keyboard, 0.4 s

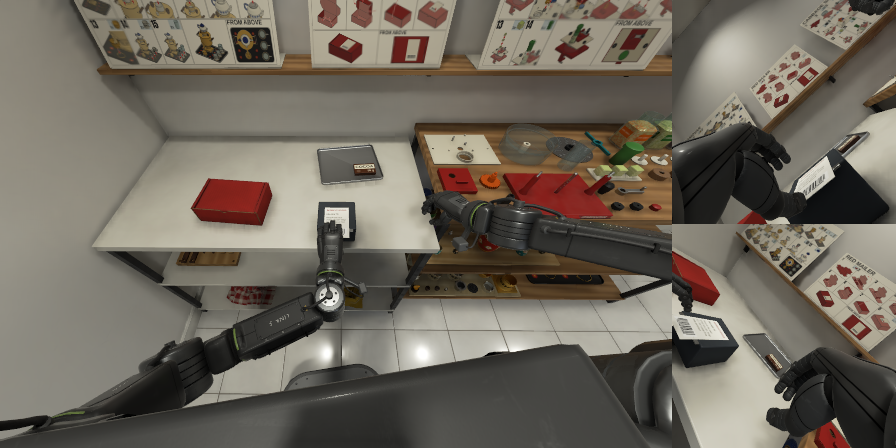R 237 475 367, -13 95 28, -39 -31 87, 17, tips 12 25 104, 18 54 105, 3 54 105, -11 55 103, -23 57 92. L 0 553 359, 1 64 77, 0 77 -64, 35, tips 13 -15 104, 18 -63 105, 3 -63 105, -10 -64 103, -23 -65 92. Base. Head -8 54. Camera 1443, 0 81 59, 100 0 0

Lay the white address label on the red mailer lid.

L> d1 f18 w15 x1
